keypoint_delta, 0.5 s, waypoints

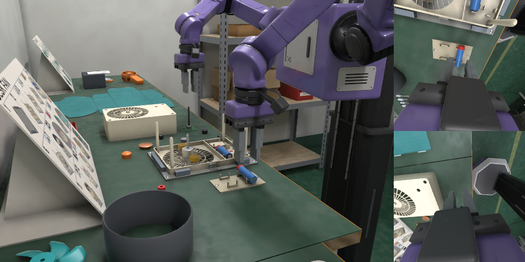R -27 246 1176, 0 100 0, 91 0 42, 22. L 110 296 701, 0 100 1, 93 0 37, 30. Base. Camera 1163, 0 32 95, 100 1 0

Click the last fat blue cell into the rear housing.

R500500500 L500538502500500497501500496
